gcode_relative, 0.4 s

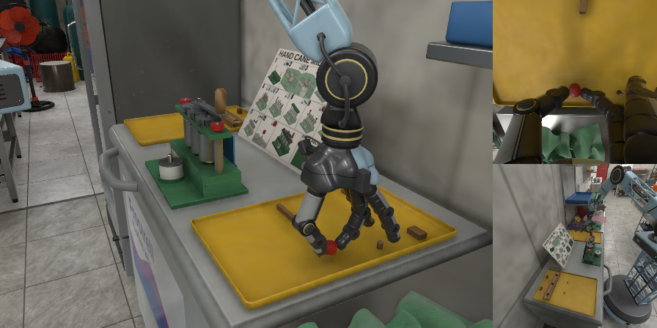R 437 -626 902, 0 0 -100, 93 -36 0, 18, tips 0 -22 175, 30 103 173, 0 20 177, -30 106 171. Base. Camera -67 -924 1286, 65 65 -39, 70 -71 0

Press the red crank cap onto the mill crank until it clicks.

G91 G1 X1.9 Y14.4 Z93.2 A0.1 B0.2 C0.5 S3.1
M100 (ring) 0.0 -8.3 3.8
